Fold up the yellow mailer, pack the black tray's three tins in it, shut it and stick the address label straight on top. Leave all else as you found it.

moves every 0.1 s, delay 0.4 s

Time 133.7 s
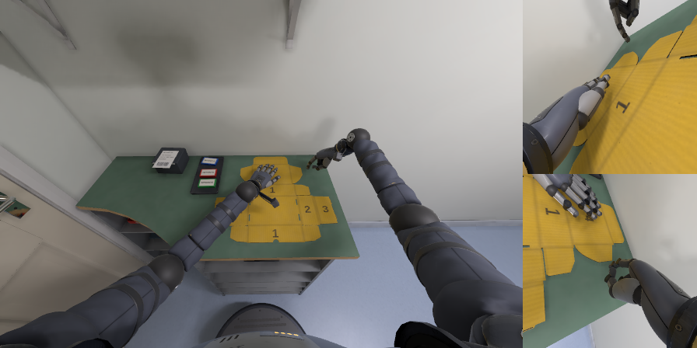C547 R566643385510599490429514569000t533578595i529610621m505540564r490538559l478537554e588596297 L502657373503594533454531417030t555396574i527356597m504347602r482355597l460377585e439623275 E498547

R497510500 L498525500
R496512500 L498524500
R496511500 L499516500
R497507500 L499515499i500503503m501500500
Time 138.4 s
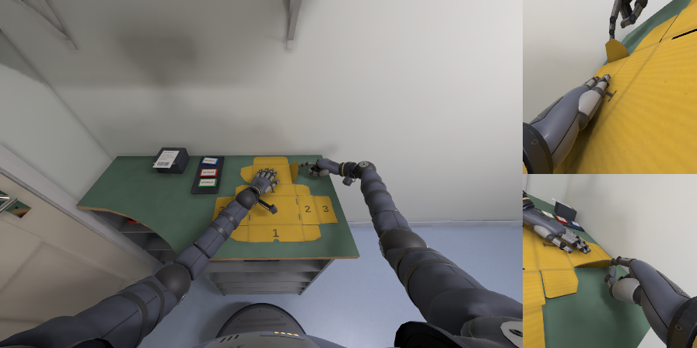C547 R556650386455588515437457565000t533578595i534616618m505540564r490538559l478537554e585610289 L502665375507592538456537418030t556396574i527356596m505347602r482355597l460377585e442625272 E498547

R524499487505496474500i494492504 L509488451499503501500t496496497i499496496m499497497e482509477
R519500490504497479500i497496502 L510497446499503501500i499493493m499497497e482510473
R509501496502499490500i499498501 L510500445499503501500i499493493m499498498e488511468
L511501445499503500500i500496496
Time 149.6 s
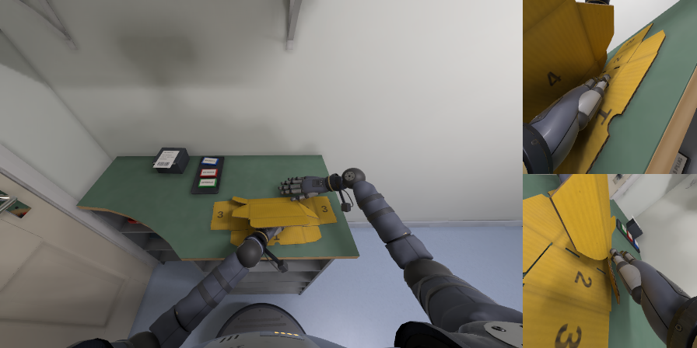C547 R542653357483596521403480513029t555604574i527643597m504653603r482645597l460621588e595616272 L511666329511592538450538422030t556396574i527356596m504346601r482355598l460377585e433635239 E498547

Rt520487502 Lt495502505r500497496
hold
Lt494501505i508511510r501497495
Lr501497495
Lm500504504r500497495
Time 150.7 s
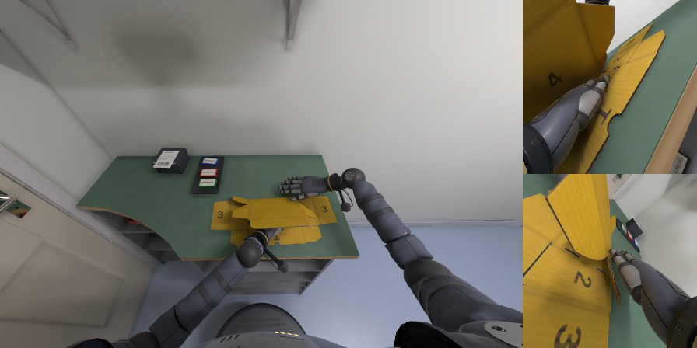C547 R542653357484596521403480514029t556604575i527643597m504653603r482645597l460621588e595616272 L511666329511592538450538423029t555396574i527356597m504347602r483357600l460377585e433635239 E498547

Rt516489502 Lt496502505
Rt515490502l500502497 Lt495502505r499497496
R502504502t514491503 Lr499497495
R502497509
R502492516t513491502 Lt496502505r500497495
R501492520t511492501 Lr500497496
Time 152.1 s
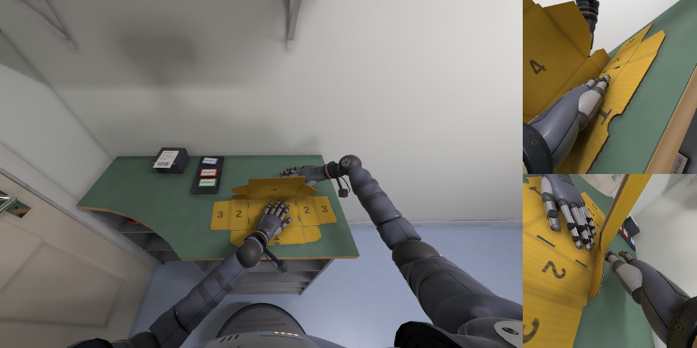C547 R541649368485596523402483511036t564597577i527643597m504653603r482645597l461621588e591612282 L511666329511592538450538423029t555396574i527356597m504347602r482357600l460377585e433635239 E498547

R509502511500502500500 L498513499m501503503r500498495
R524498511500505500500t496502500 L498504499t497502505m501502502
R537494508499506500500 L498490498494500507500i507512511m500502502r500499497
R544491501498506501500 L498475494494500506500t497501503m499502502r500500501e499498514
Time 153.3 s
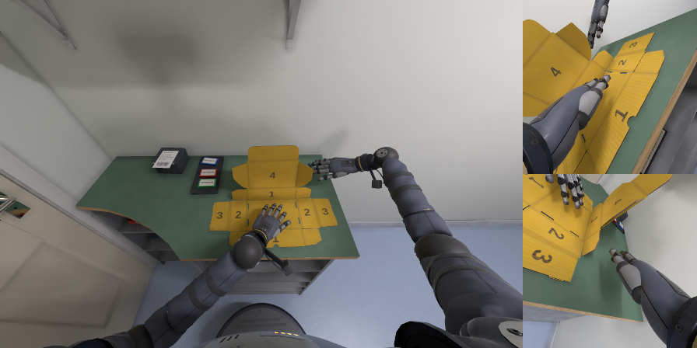C547 R573642371487597520405483524029t555604575i527643597m504653603r482645597l461621588e600604282 L505651313501598518453516413026t555396575i529363603m505347602r482355598l460377585e431634241 E498547

R499497447496494498500 L489489467488495503500
R491498450496494497500 L495494484
R477500461497494497500
R460502478497494497500 L499501501499500500500
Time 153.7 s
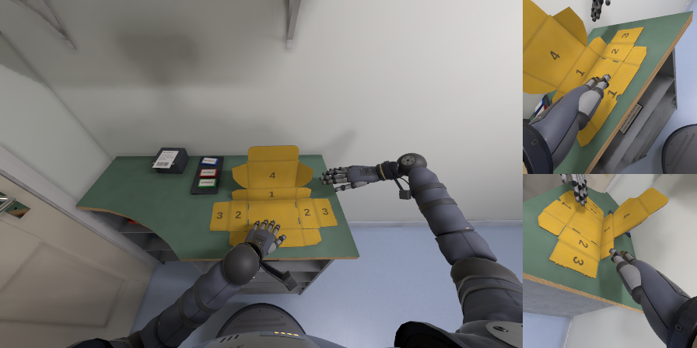C547 R582638352489598515403486521029t555604575i527643597m504653603r482645597l461621588e612603268 L499645294496600495461494408029t556396574i527357597m505347602r482356598l460377585e431635239 E498547

R449503492498495497500
R445503501499495498500
R445503503500496498500
R446503503500496498500
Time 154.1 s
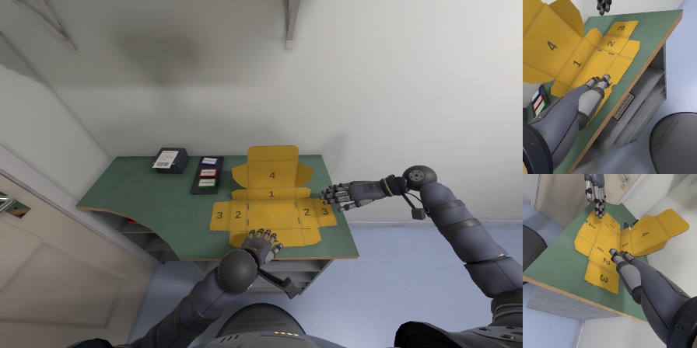C547 R575638333492599509401491513029t555604575i527643597m504653603r482645597l461621588e619601253 L497643288495599488464486408029t555396574i527357597m505347602r482356598l460377585e433635236 E498547

R446504503500496498500
R446504504500496498500
R446503504500496498500
R446503504500496498500
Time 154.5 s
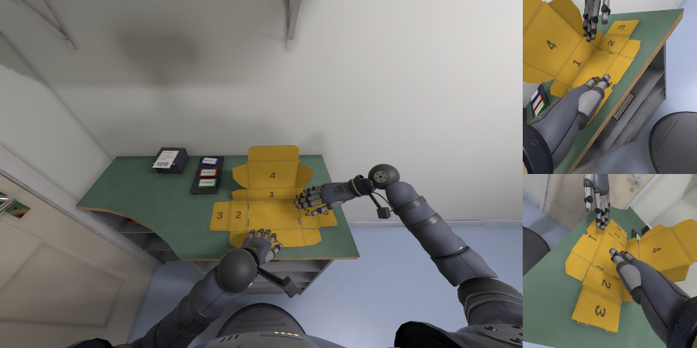C547 R552639333496600508400495507029t555604575i527643597m504653603r482645597l461621588e612607260 L497643288495599487464486408029t555396574i527357597m505347602r482356598l460377585e434635236 E498547

R458502502
R480501500500499499500
hold
hold
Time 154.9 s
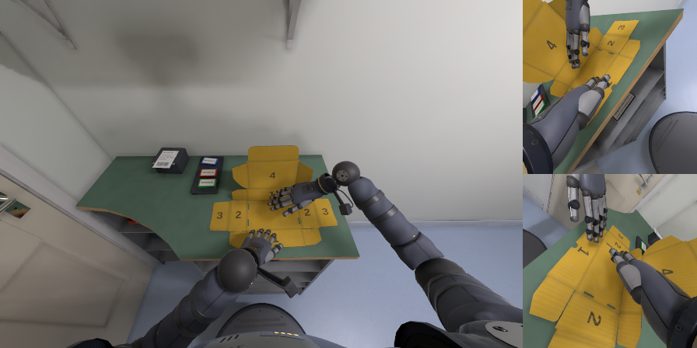C547 R529640334499600507400499501029t555604575i527643597m504653603r482645597l461621588e600612271 L497643288495599487464486408029t555396574i527357597m505347602r482356598l460377585e434635236 E498547

R501500500
hold
hold
R499499499
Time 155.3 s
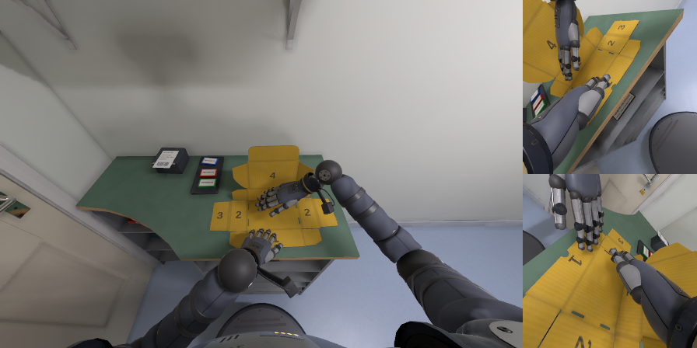C547 R521641334501600507400501499029t555604575i527643597m504653603r482645597l461621588e592614277 L497643288495599487464486408029t555396574i527357597m505347602r482356598l460377585e434635236 E498547

hold
hold
hold
Lt500500501i500501502m500501501
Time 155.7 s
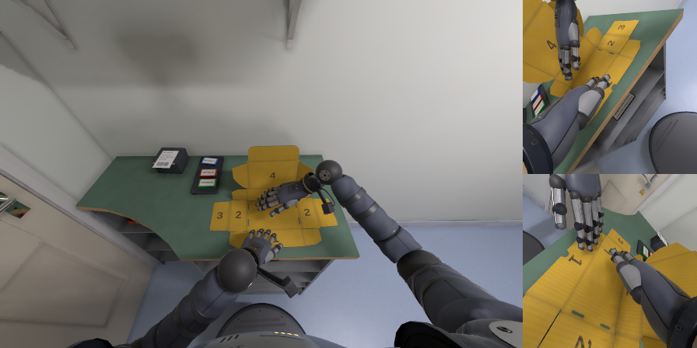C547 R521641335500600507400500499029t555604575i527643597m504653603r482645597l461621588e593614276 L497643288495599487464486408029t555396574i527357597m505347602r482356598l460377585e434635236 E498547

Lt500505507i501509509m500523517r500509509l500501502
Lt496512514i502516515m500580520r503552524l502519514
Lt488518516i502526519m501607480r506596501l511564514
Lt478519512i502520514m501581444r507591452l517582480
Lt483512506m501532448r506550442l513559456
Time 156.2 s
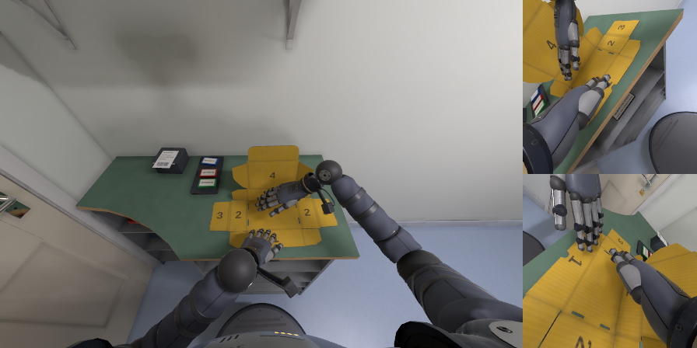C547 R520641334500600507400500499029t555604575i527643597m504653603r482645597l461621588e592614276 L497643288495599487464486408029t556397575i527357598m505348604r482356598l460377585e434635236 E498547

Lt492507502i500509504l508520458
Lt498503500m500500493l503501483
Lt499503501m500499495r500499494l501499495
Rt503498501i500499502l499502498 Ll501499497
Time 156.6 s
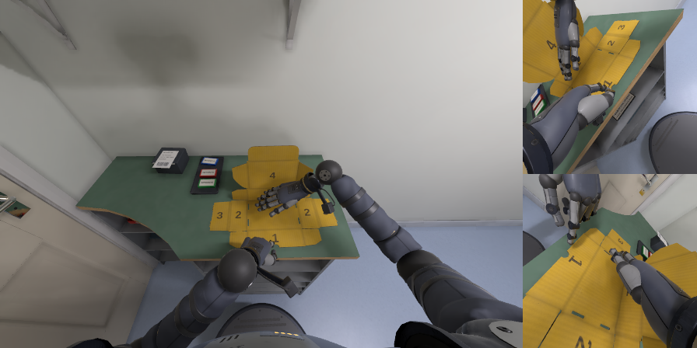C547 R520641334500600507400500499029t555604575i527643597m504653603r482645597l461621588e592614276 L497643288495599487464486408000t538416593i529383619m506460579r490462582l473457586e434635236 E498547

Rt519481511i498491510m500497503r501498503 Lr500499497l500500498
Rt521452530i497480518m500482514r502489511l501499501 Ll500500498
Rt499425543i496472521m500466519r503480517l506492509
Rt456411539i496474516m500463516r504471518l509489511
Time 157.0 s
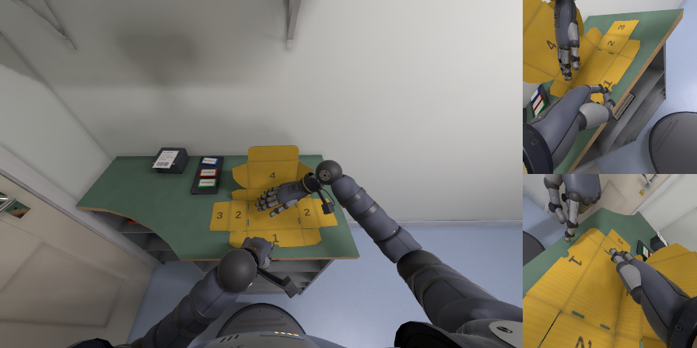C547 R520641334500600507400500499029t555604575i527643597m504653603r482645597l461621588e592614276 L497643288495599487464486408000t533421594i529390621m506460565r490463560l478463557e434635236 E498547

Rt442431520i498482509r503474513l509488511
Rt460461504m500487502r502483507
Rt484482497l503495504
Rt492493498i500499501l501497502
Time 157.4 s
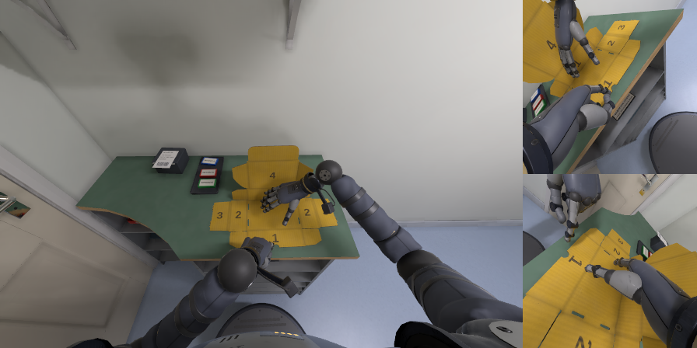C547 R520641334500600507400500499063t570544613i523620618m504626621r485630612l464618592e592614277 L497643288495599487464486408000t533422595i529390621m506460564r490462559l478463554e434635236 E498547

Rr500499500l501497502
R499508503t495504501i500494502m500495500r500494500l501495503 L499502499
R498521509500502500500 L498506499500501500500
R498526511m500495500r500496500 L497509498
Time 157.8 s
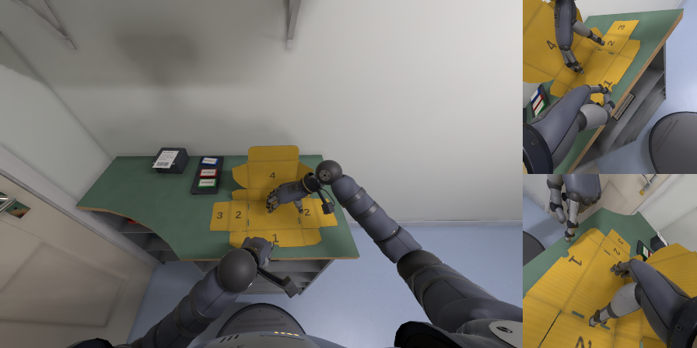C547 R520641334500600507400500499096t521490624i521607624m504607625r487608621l471607600e592614276 L497643288495599487464486408000t533422595i529390621m506460564r490462559l478463554e434635236 E498547

R499520506t500509502i499494501l500498501 L497510498500501500500
R500514502t500501500i500499500r500499500l500501500 L498508498500501500500
R501513500t500507502i500496501m499498501l500499500
R501515500t500498499i500501500m499500501
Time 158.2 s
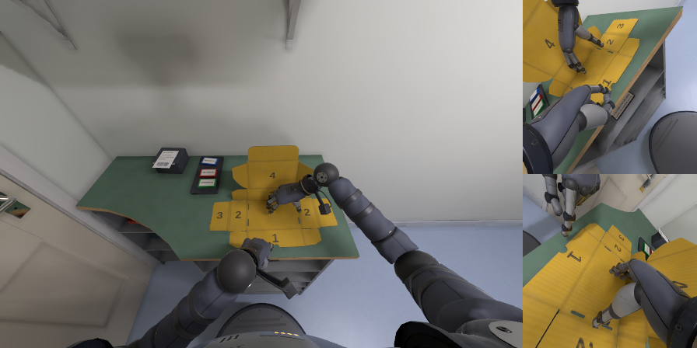C547 R520645336500600507400500500096t515491624i521602625m504603625r487602622l472602603e591615276 L497644287495599487464486408000t533422595i529390621m506460564r490462559l478463554e432635235 E498547

Rt501498499i500502499
R502515500t501498499
Ri500503499
Rm499502501
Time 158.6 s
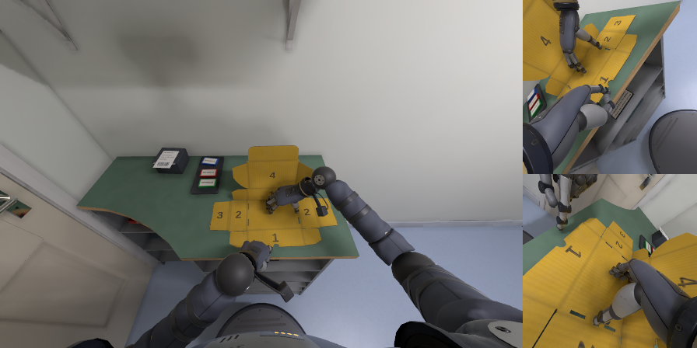C546 R519650339499600508400499501090t514495625i521599626m504600625r487601622l472599605e590616277 L496647287494599487462486408000t533422595i529390621m506460564r490462559l478463554e430635234 E498547

hold
L500500503
Rt502500501m499503502 L501500505
Rm499504502
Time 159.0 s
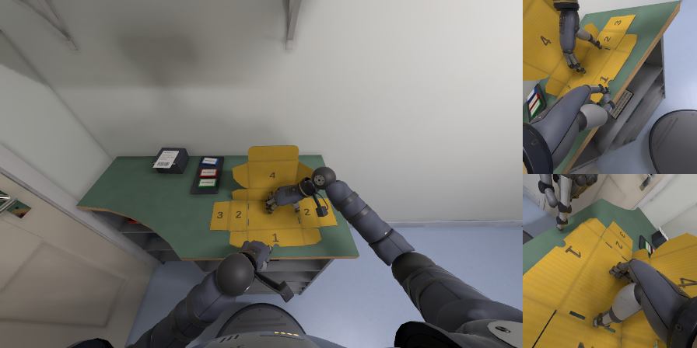C547 R519650339499600508400499500092t514493624i521600625m504599625r487601622l473597606e590616277 L496647287494599487463486408000t533422595i529390621m506460564r490462559l478463554e430635234 E498547

hold
hold
Ri500499500m499505501 L500505504
L500508506
L500507508
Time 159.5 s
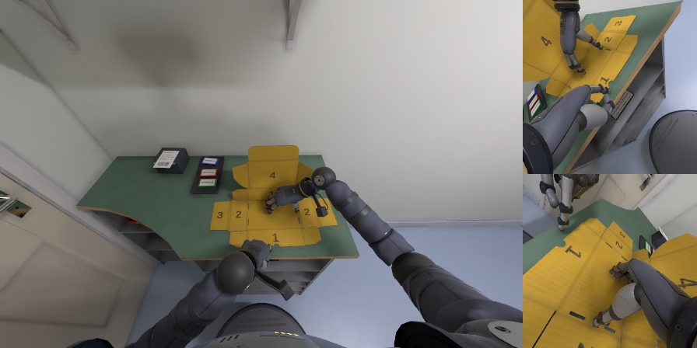C547 R519650339498600508400498500092t514493624i521601625m504599625r487601622l473597606e590616277 L496647288495599487462486408000t533422595i529390621m506460564r490462559l478463554e430635235 E498547

Rm498506501 L500503509
L500501510
Rt503499499 L500501509
L499501507i499498499
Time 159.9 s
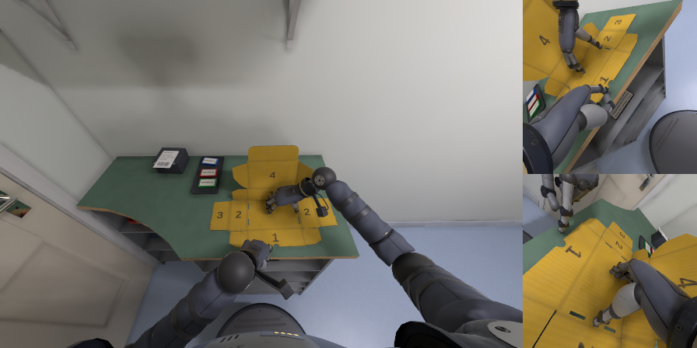C547 R519650339498600508400498500091t514493625i521601625m504599625r487601622l473597606e590616277 L496649289495599487462486408000t533422595i529390621m506460564r490462559l478463554e430635235 E498547

Rm499507501 Li499496499
hold
Li498495498
Li498493498
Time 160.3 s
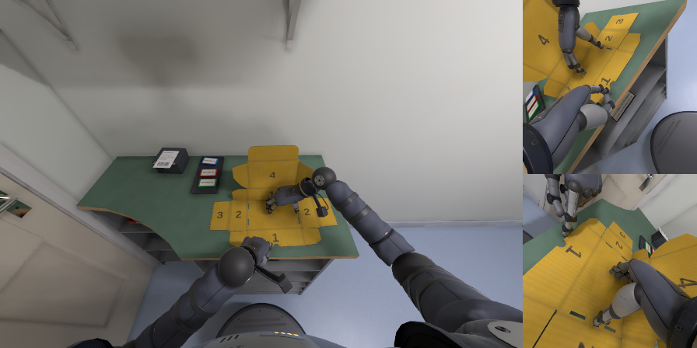C546 R519650339498600509400498500091t514493625i521600625m504599625r487601622l473597606e590616277 L496649291495599487462486408000t533422595i530393622m506460564r490462559l478463554e430635236 E498547

Li498492497
Rt504500501 L499502504501499500500i497492497
Rm499507502 L499505505507499498500
L498507506513499495500i497491497
Rm498508501 L497507505516499493500
R501516500498501498500 L498506505517499493500
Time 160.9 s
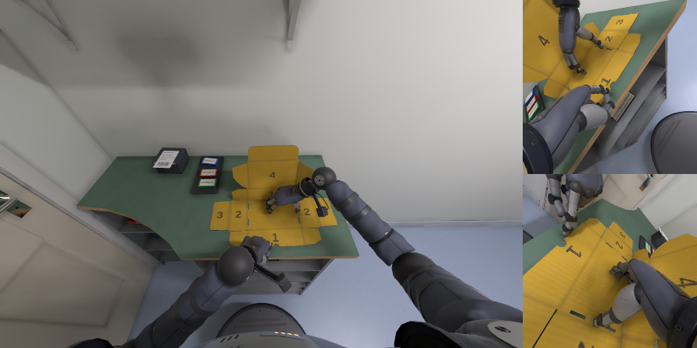C546 R519650339498600509400498500092t514493624i521601625m504600625r487601622l473597606e590616277 L496649292495599487462486409000t533422595i530394623m506460564r490462559l478463554e430635237 E498547

L499505505518499493500
Rt504499500m500508500 L499505505518499493500
L499504506518499492500i498486495
L499502507517499492500i499485494e485491480
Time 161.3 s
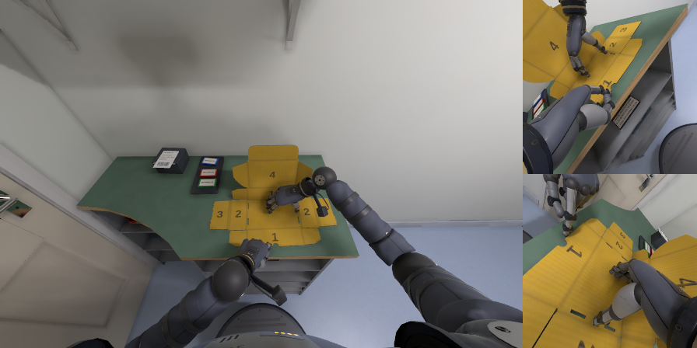C546 R519649339498600509400498500091t515494625i521600625m503600626r487601622l473597606e590616277 L496651292501600503461503408000t533422595i529396624m506460564r490462559l478463554e422633230 E498547

Rm501508500 L500497509514499494500i499484493
L500491512511499495500i499483493
L500489514504499498500i501495498
Rt504498499 L499489516498500501500i502505502
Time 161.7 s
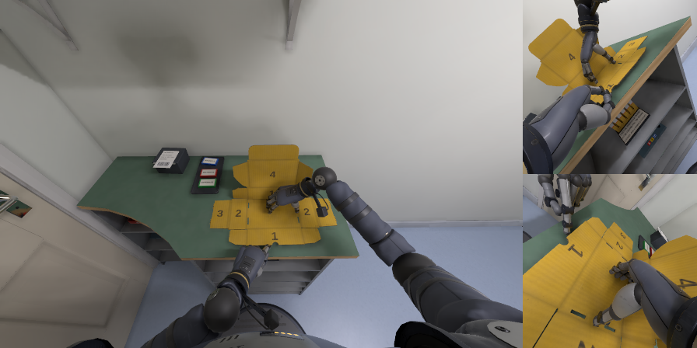C546 R519649339498600509400498501091t514494625i521600625m503600626r487601622l473598606e590616277 L496653293511595528463530412000t533422595i527398624m506460564r490462559l478463554e412629219 E498547

Rm501508499 L500487520493500503500i502508503
L500486522490500504500
L499487522488500504500
R502515498m501507500 L499488522488500505500i500501501
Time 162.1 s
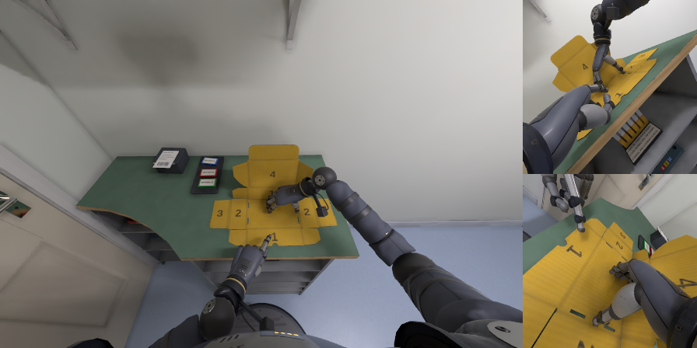C547 R519649339498600509400498501091t515494625i521600625m504600626r487601622l473598606e590616276 L496650297517589542466546418000t533422595i527382618m506460564r490462559l478463554e410628216 E498547

L500491523488500505500
L500495525488500505500
Rt503499501m501506501 L500499526488500505500e515498539
Ri500500501 L500503525489500505500e513497535
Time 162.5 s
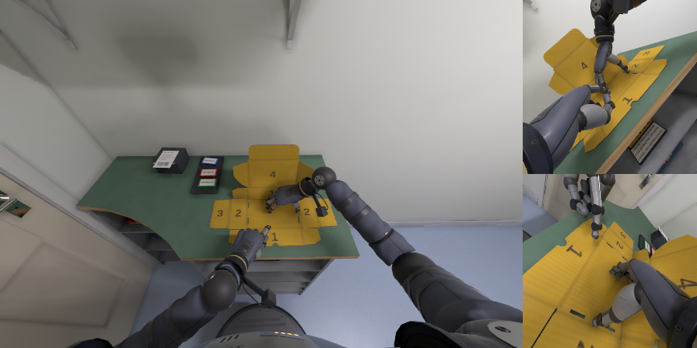C547 R519649339499600509400499501093t515493624i521600625m504602625r487601622l473598606e590616276 L495644304513594530464533413000t533422595i529390621m506460564r490462559l478463554e414631229 E498547

Rm501505501 L499507520493500503500
L499508513497500501500
Rt502500500m501503501 L500506507
Rt500507502i500497501m500498501 L500503504
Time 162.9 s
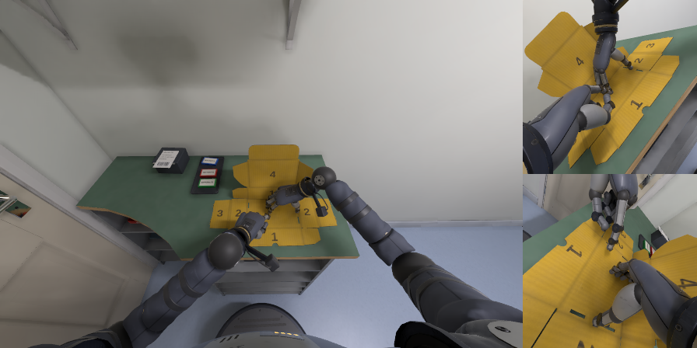C547 R519650339499600509400499501093t515493624i521601625m504602625r487601622l473598606e590616276 L495642313505599513462514409000t533422595i529390621m506460564r490462559l478463554e422632246 E498547

Rt500516503i500493502m500495501
Rt500524503i500489502m500493501 L500500500
Rt501525503 L501496491503500499500
Rt501526502i500489502m501492501 L501492482505500498500
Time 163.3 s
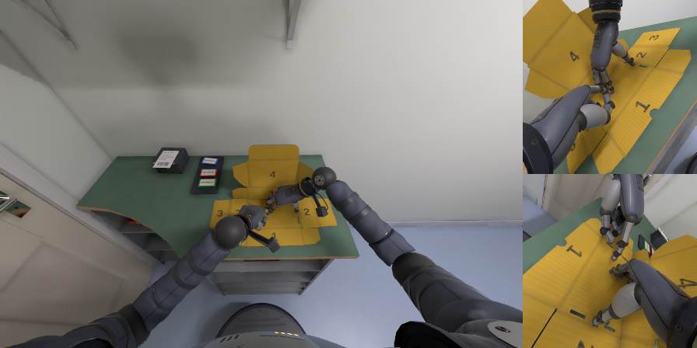C547 R519649339499600509400498501093t515493625i521601626m504602625r487601622l473598606e590616276 L495644319503600507462507408000t533422595i529390621m506460564r490462559l478463554e424631252 E498547

Rt501524502i500490502 L501493479504500498500
Rt501521502i500491502m501493501 L501497480502500499500
Rt501514502i500494501m501495501r500495500l500498501 L501501481
Rt501507501i501498500m501497500 L501503482
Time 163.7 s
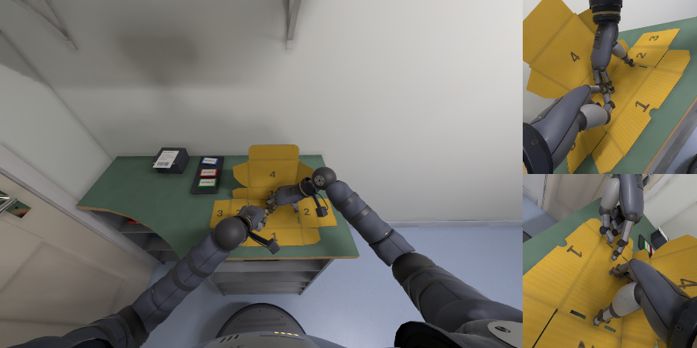C547 R519649339499600509400499502090t514495625i521599626m503601625r487601622l473598605e590616276 L495643317503600509462509408000t533422595i529390621m506460564r490462559l478463554e423632250 E498547

Rt501504501i501500500m501498501 L501505484
Rt501505501r500504500l500504498 L499508486500501500500
Rt501507501i500498501m501498501 L491509489500505500500
Rt501508501i500497500m501497500 L481508492500511499500
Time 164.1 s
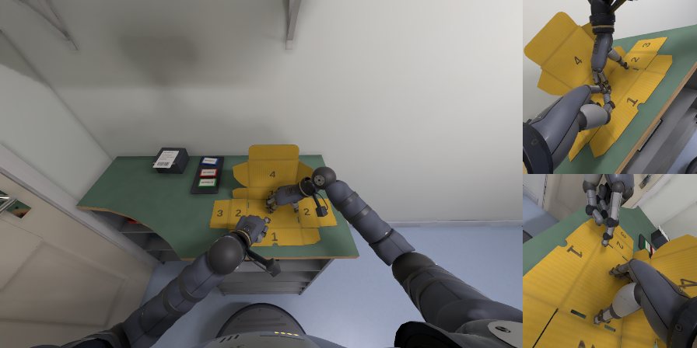C547 R519649339499600509400499502088t514497625i520598627m503601625r487600622l473598606e590616277 L495641307505599513462514408000t533422595i529390621m506460564r490462559l478463554e421633242 E498547

Rt501509502i500496501 L466506497501520498500e431469501
L455505501502526498500e413448507
Rt502506501i501497501m500499501 L451504504503529497500
Rt501507501m500498501 L453503505502528497500
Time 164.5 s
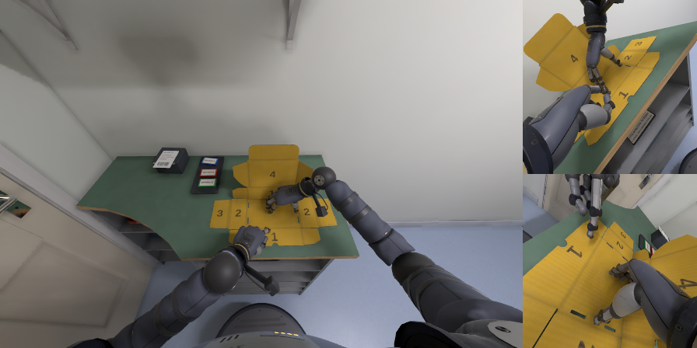C547 R519649339499600509400499502088t514496625i520599626m504600625r487600622l473599605e590616277 L494643300506599513459515410000t533422595i529390621m506460564r490462559l478463554e416632236 E498547

Rt501511501i501496500m500498501 L461503508501524497500e448431518
L470504511501520497500e467445519
Rt502508501i501498500 L474504512500517498500
Rt502505501m500499500 L475504512500516498500
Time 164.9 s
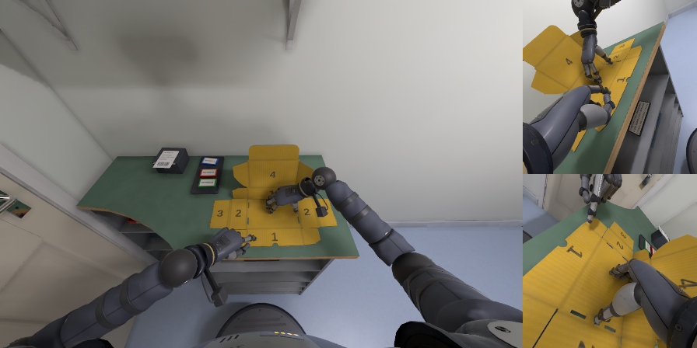C547 R520650339499600508400499501088t514496625i520598626m504599625r487601622l473600605e590616276 L477646299513598514431519430000t533422595i529390621m506460564r490462559l478463554e384612238 E498547

Rt501503501i501499501m500500501 L477504512500516498500
Rt501502501 L478505512500516498500
Ri501500500 L482504511500515498500e502504500
Rt501501500 L490502507500509498500
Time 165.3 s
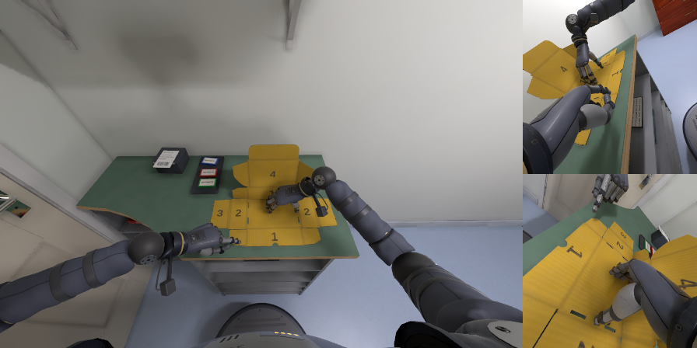C547 R519649339499600508400499501089t514495625i520599626m504599625r487601622l473600605e590616277 L463647301520597510413522456000t533422595i529390621m506460564r490462559l478463554e368587244 E498547

Rt501503500i501500499 L498501503500503499500
Ri501499500
hold
Rt501502500i501500500
